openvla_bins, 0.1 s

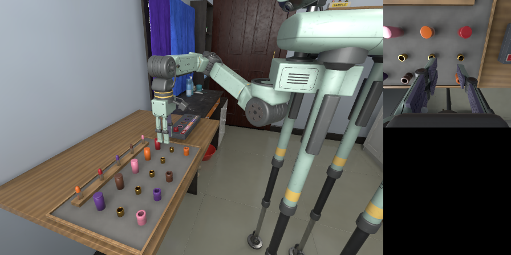R -95 30 670, 0 90 44, 33 -41 85, 38. Base. Camera 419, 1 -90 -43

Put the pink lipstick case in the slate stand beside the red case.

126 137 112 128 128 128 80 128 128 128
